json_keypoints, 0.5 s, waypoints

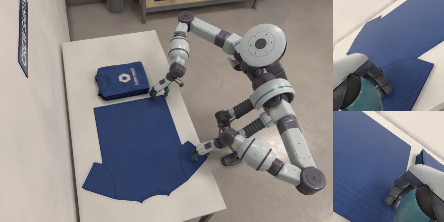R 679 -170 21, 0 0 -100, 100 1 0, 45, tips 21 25 153, 30 90 154, 5 91 154. L 550 327 26, 0 0 -100, -100 -1 0, 45, tips 21 -25 153, 30 -91 154, 6 -91 155. Base. Camera 1028 937 1509, -20 -54 -82, -96 27 6
{"right": {"points": [679.1, -169.7, 140.9, 646.1, -170.6, 21.1, 711.0, -169.7, 20.8], "thumb": [21.2, 25.1, 153.0], "index": [29.7, 90.4, 154.3], "middle": [5.3, 90.5, 154.0]}, "left": {"points": [550.4, 327.4, 145.8, 517.9, 326.9, 25.8, 582.9, 327.5, 25.8], "thumb": [21.2, -25.4, 153.4], "index": [29.7, -90.7, 154.5], "middle": [6.0, -90.9, 154.7]}, "base": [0.0, 0.0, 0.000]}

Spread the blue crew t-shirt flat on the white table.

{"right": {"points": [679.3, -169.6, 138.0, 645.9, -170.6, 18.2, 711.2, -169.6, 17.8], "thumb": [21.4, 25.6, 153.2], "index": [29.7, 91.0, 154.8], "middle": [6.5, 91.3, 155.5]}, "left": {"points": [550.6, 327.2, 143.2, 518.1, 326.7, 23.2, 583.2, 327.3, 23.2], "thumb": [21.8, -25.4, 153.6], "index": [29.7, -91.0, 154.5], "middle": [5.3, -90.5, 154.2]}, "base": [-0.1, -0.1, 0.000]}
